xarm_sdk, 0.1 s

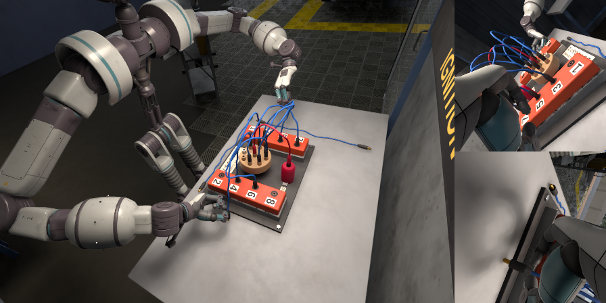R 495 -257 58, 76 45 -46, -61 73 -31, 9, tips 24 37 133, 26 79 135, 9 54 93. L 524 299 163, 32 -25 -91, 2 97 -26, 6, tips 24 -39 133, 26 -77 135, 9 -54 93. Base. Camera 799 -596 807, -43 57 -70, 87 48 -14
right.set_servo_cartesian([495.3, -257.2, 57.8, -146.2, 56.2, -110.7])
right.set_gripper_position(63)
right.move_thumb(24.4, 37.3, 133.1)
right.move_index(26.1, 78.8, 134.9)
right.move_middle(8.8, 54.1, 92.6)
left.set_servo_cartesian([523.8, 299.1, 162.7, -164.0, 18.4, -175.9])
left.set_gripper_position(45)
left.move_thumb(24.1, -39.1, 132.7)
left.move_index(26.2, -77.4, 135.3)
left.move_middle(8.9, -54.2, 92.5)
base.move(0.0, 0.0, 0.0)

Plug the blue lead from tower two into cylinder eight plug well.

right.set_servo_cartesian([478.0, -262.1, 69.6, -145.4, 56.5, -109.4])
right.set_gripper_position(38)
right.move_thumb(24.4, 39.8, 132.4)
right.move_index(26.2, 75.3, 134.1)
right.move_middle(8.8, 54.4, 92.2)
left.set_servo_cartesian([523.1, 299.2, 162.6, -164.1, 18.3, -175.9])
left.set_gripper_position(44)
left.move_thumb(24.3, -39.2, 132.7)
left.move_index(26.2, -77.3, 135.3)
left.move_middle(8.9, -54.2, 92.7)
base.move(-0.1, 0.0, 0.0)
